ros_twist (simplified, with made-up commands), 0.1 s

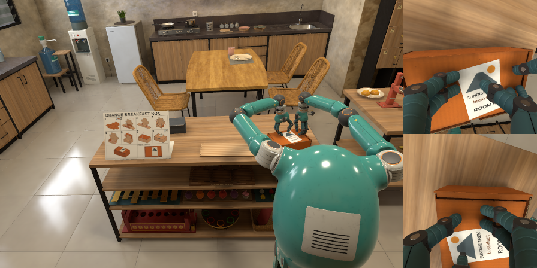R 619 63 896, 1 1 -100, -85 -52 -1, 27, tips 0 -21 145, 12 24 147, -12 22 147. L 586 152 902, 10 -24 -97, 36 -89 26, 29, tips 0 24 145, 12 -23 147, -12 -22 147. Base. Camera -890 245 1813, 80 25 -54, 26 -96 -6

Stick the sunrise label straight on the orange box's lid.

right_twist: {linear: {x: 0.000, y: 0.000, z: 0.000}, angular: {x: 0.00, y: 0.00, z: 0.00}}
right_gripper: {position: 0.040}
right_thumb: {thumb_x: 0.000, thumb_y: 0.000, thumb_z: 0.000}
right_index: {index_x: 0.000, index_y: 0.000, index_z: 0.000}
right_middle: {middle_x: 0.000, middle_y: 0.000, middle_z: 0.000}
left_twist: {linear: {x: -0.006, y: 0.005, z: 0.007}, angular: {x: -0.26, y: -0.14, z: -0.05}}
left_gripper: {position: 0.013}
left_thumb: {thumb_x: 0.000, thumb_y: 0.000, thumb_z: 0.000}
left_index: {index_x: 0.000, index_y: 0.000, index_z: 0.000}
left_middle: {middle_x: 0.000, middle_y: 0.000, middle_z: 0.000}
cmd_vel: {linear: {x: 0.000, y: 0.000}, angular: {z: 0.00}}
